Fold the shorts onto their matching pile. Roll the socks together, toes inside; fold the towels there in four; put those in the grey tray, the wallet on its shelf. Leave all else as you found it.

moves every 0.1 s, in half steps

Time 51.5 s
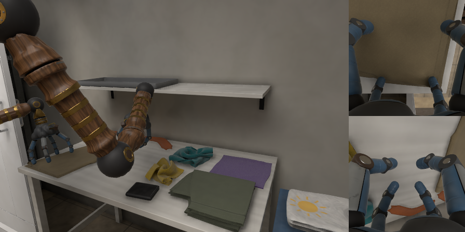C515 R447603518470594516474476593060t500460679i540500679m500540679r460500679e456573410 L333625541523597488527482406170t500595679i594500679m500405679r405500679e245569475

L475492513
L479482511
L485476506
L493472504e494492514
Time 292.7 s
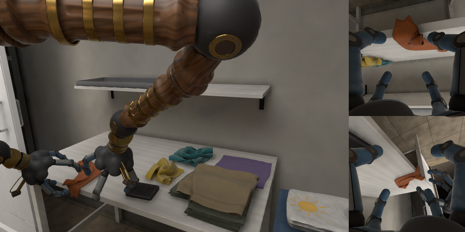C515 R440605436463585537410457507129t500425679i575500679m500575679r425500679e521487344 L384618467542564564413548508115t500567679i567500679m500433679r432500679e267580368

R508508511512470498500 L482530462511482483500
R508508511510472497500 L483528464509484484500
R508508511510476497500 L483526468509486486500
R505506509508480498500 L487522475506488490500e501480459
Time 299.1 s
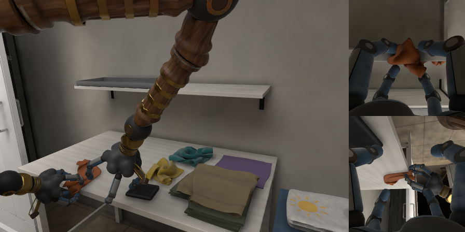C515 R442608439455582535411460480129t500425679i575500679m500575679r425500679e519470366 L388635475539553575420559499061t500545679i537501679m500464679r465500679e275581365

L495494496m500505500r506500499
Li500499499m500505500r506500499
L495498498m500505500r506500500
L495496498m500505500r505500500
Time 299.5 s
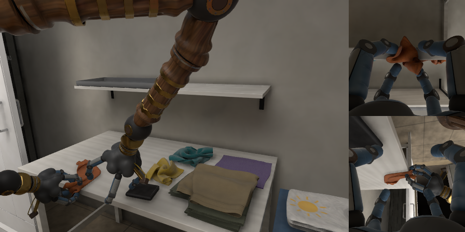C515 R442608439455582535411460480129t500425679i575500679m500575679r425500679e519470366 L387634475539553575420560499056t500545679i537500679m500469679r470500679e274581364

L495496498m500505500r505500500
L495496498m500505500r506500500
L496496497m500505500r506500500
L496496497m500506499r506500499
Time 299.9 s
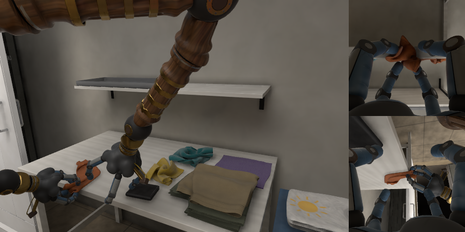C515 R442608439455582535411460480129t500425679i575500679m500575679r425500679e519470366 L387634474539553575420560499050t500545679i537500679m500475679r477500680e274581364

L496496497m500506499r507500499
L495496498m500505500r506500499
L496496497m500504500r505500500
L496496497m500505500r506500500
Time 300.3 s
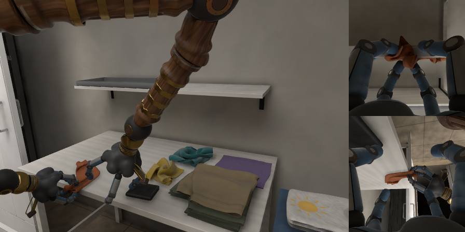C515 R442608439455582535411460480129t500425679i575500679m500575679r425500679e519470366 L386633474539553575420560499044t500545679i537500679m500481679r482500679e273580364

L496496497m500505500r506500500
L497496499m500505500r507500499
L496496497m500506500r508500499
Lm500507499r508500498
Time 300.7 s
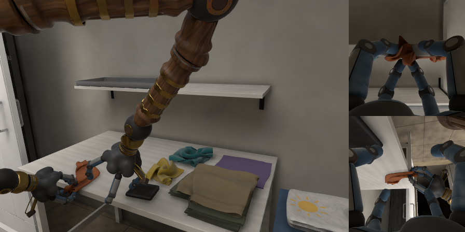C515 R442608439455582535411460480129t500425679i575500679m500575679r425500679e519470366 L386632474539553575420560499040t500545679i537500679m501485680r487501681e273580363

L496500497m499507499r510499500
Lm499509498r510499499
Lt500498499i498500499m498507496r508499495
Lt500493498i490500496m498515491r515499489
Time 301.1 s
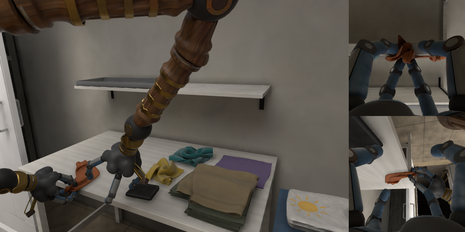C515 R442608439455582535411460480129t500425679i575500679m500575679r425500679e519470366 L386632473539553575420560499038t500544678i537500678m503487682r490501683e272580363

Lt500496500i496500500m497506497r506499497
L497504499499500498500t500497501m497503498
Lt500498501i500500502m496502499
Lt500496501i497500501
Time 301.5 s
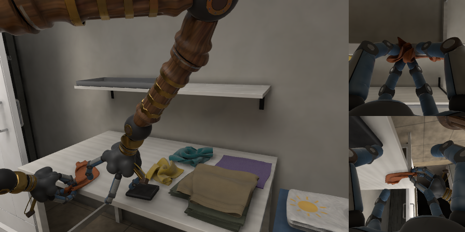C515 R442608439455582535411460480129t500425679i575500679m500575679r425500679e519470366 L386632473539553575420560499032t500539679i532500678m503487681r490502683e272580363

Lt500495500i496500500r505498497
Lt500495500i495500500
Lt500495500i495500500
Lt500495500i495500500
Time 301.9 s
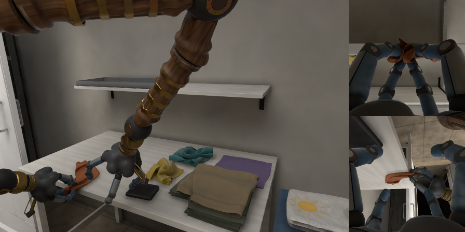C515 R442608439455582535411460480129t500425679i575500679m500575679r425500679e519470367 L386632473539553575420560499026t500533679i528500679m503487680r490502682e272580363

L498502501t500495500i495500500
Lt500495500i494500499
Lt500495500i494500499
Lt500495500i494500499
